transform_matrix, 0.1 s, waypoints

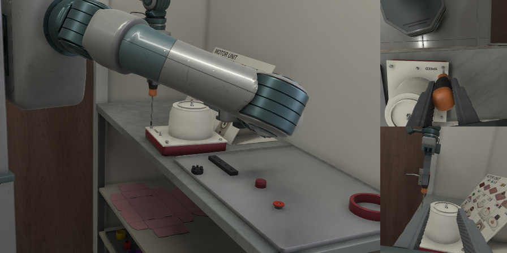R 520 -137 198, 19 98 -5, 98 -19 0, 50. L 496 162 201, 0 0 -100, 10 100 0, 29. Base. Camera -430 -1273 554, 58 76 -28, 81 -59 5
right matrix: 0.011 0.981 0.194 0.520 0.050 -0.194 0.980 -0.137 0.999 -0.001 -0.051 0.198; gripper: 0.050
left matrix: -0.995 0.095 0.000 0.496 0.095 0.995 -0.001 0.162 0.000 -0.001 -1.000 0.201; gripper: 0.029
base: 0.000 0.000 0.000

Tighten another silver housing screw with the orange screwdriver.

right matrix: 0.012 0.981 0.194 0.520 0.057 -0.195 0.979 -0.138 0.998 -0.001 -0.058 0.198
left matrix: -0.889 -0.458 0.000 0.495 -0.458 0.889 0.000 0.162 0.001 0.000 -1.000 0.199; gripper: 0.019
